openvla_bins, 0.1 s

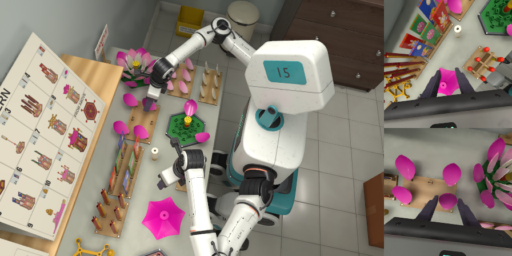R -191 -112 1427, -32 43 85, 18 -85 50, 62. L -90 194 1166, -35 39 85, 78 -37 50, 46. Base. Camera 1265, 12 -48 -87

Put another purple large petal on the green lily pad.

128 128 129 128 128 128 44 128 128 128 128 128 128 92 128 128 128
